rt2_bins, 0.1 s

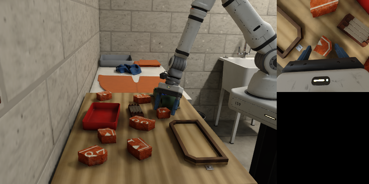R 477 -188 32, 37 18 -91, 44 -90 0, 81. Base. Camera 1018 586 436, -44 -84 -32, -89 45 3

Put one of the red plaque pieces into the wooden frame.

0 128 128 128 128 128 128 67 128 128 128
